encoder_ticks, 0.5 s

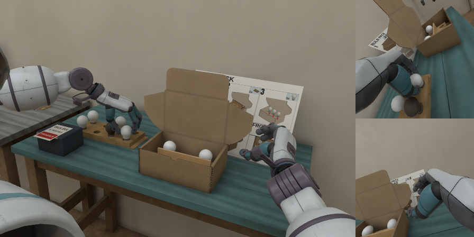R joints 69 65 -31 116 30 -20 93, 816 -257 172, 52 75 -42, 83 -32 46, 60, tips 21 18 153, 30 98 155, 6 98 154. L joints 114 55 -74 90 97 -49 -33, 876 248 65, 24 -6 -97, -50 85 -18, 36, tips 21 -29 153, 34 -86 155, 9 -85 154. Torso joints 274. Base. Camera 23 -446 561, 81 45 -38, 49 -87 3
2834,2785,1690,3367,2392,1815,3103,60,21,18,153,30,98,155,6,98,154,3341,2676,1211,3077,3149,1485,1676,36,21,-29,153,34,-86,155,9,-85,154,274,0,0,2048

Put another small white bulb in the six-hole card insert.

2834,2785,1690,3368,2392,1816,3103,60,22,17,153,30,98,155,6,98,154,3390,2675,1223,3078,3162,1434,1698,21,22,-39,151,33,-81,154,9,-81,153,274,0,0,2048
